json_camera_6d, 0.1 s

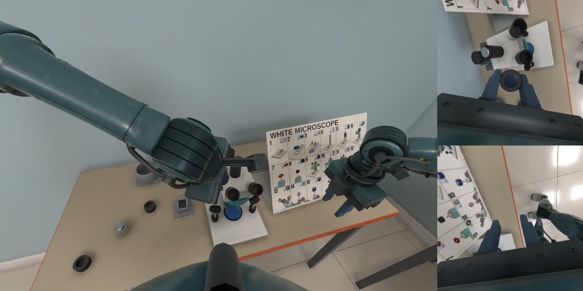R 305 157 473, -1 75 66, 24 64 -73, 37. L 3 74 404, 21 33 92, -24 93 -28, 33. Base. Camera 615, 0 -75 -66
{"right": {"position": [0.305, 0.157, 0.473], "rotation": [0.970, -0.152, 0.190, 0.243, 0.644, -0.725], "gripper": 0.037}, "left": {"position": [0.003, 0.074, 0.404], "rotation": [0.950, 0.161, -0.269, -0.237, 0.931, -0.278], "gripper": 0.033}, "base": [0.000, 0.000, 0.000]}

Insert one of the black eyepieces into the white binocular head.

{"right": {"position": [0.305, 0.157, 0.473], "rotation": [0.970, -0.152, 0.190, 0.243, 0.645, -0.725], "gripper": 0.037}, "left": {"position": [0.034, 0.097, 0.382], "rotation": [0.855, 0.375, -0.359, -0.462, 0.864, -0.199], "gripper": 0.000}, "base": [0.000, 0.000, 0.000]}
